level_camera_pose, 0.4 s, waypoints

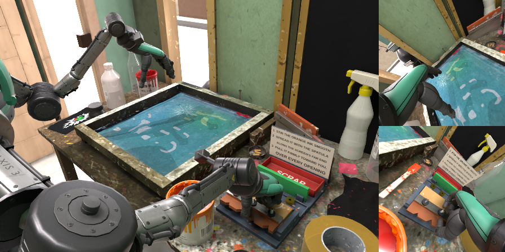R 123 546 517, 1 100 3, 70 -3 71, 18, tips 17 24 107, 17 70 108, 6 44 74, -10 41 66, -21 39 60. L -132 362 929, 0 100 0, -81 0 -59, 96, tips 15 12 123, 21 -106 124, 4 -106 125, -13 -107 122, -28 -104 102. Base. Camera 597, -3 51 86, 100 7 0
R531637379501600503570497571018t500500500i500500500m500500500r500500500l500500500 L467591482500600500419500441096t500500500i500500500m500500500r500500500l500500500 B500500500

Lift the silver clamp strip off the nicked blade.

R531638379501600503570497571018m500500501l500501500
